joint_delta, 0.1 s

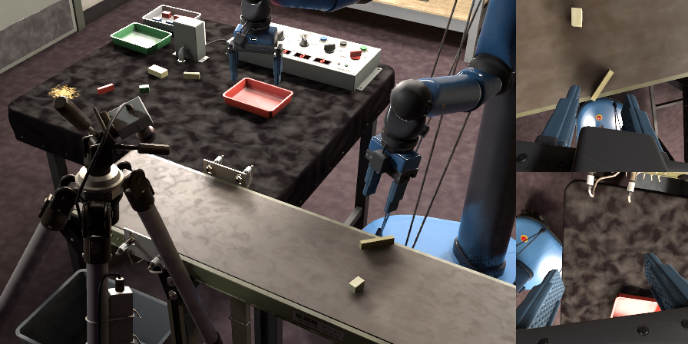R joints -20 30 78 0 -108 136, 581 -35 268, 2 1 -100, 90 -44 1, 94. L joints 31 4 106 5 -101 -8, 435 410 210, 17 0 -98, 37 -93 6, 51. Torso joints 798. Camera 936 1446 1114, -19 -78 -60, -97 24 -1

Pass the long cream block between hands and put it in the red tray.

R500500499500501500500 L520445518533579414500
